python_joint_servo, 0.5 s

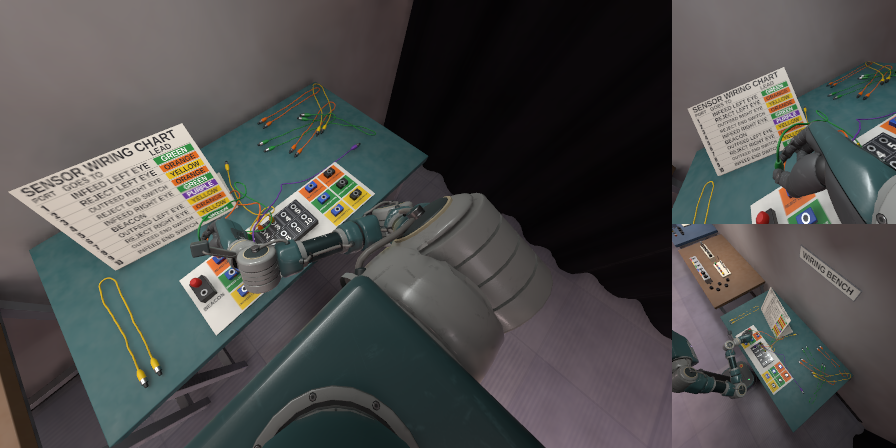R joints 19 29 -63 125 -24 -74 132, 463 47 203, 51 66 -55, 78 -63 -3, 1, tips 15 36 124, 16 59 125, 6 45 62, -10 43 56, -22 42 51. Torso joints 879. Base. Head -44 64. Camera 97 -46 720, 32 -31 -90, -70 -72 0
arm.servo_j([0.326, 0.502, -1.093, 2.187, -0.420, -1.291, 2.297])
arm.gripper.move(0.001)
arm.move_thumb(0.015, 0.036, 0.124)
arm.move_index(0.016, 0.059, 0.125)
arm.move_middle(0.006, 0.045, 0.062)
arm.move_ring(-0.010, 0.043, 0.056)
arm.move_little(-0.022, 0.042, 0.051)
torso.move(0.879)
base.move(0.000, 0.000, 0.000)
head.move(-0.770, 1.115)

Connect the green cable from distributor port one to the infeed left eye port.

arm.servo_j([0.217, 0.258, -1.153, 1.970, -0.651, -1.664, 2.359])
arm.move_thumb(0.018, 0.062, 0.113)
arm.move_index(0.021, 0.033, 0.113)
arm.move_ring(-0.010, 0.043, 0.055)
arm.move_little(-0.021, 0.041, 0.052)
head.move(-0.769, 1.114)
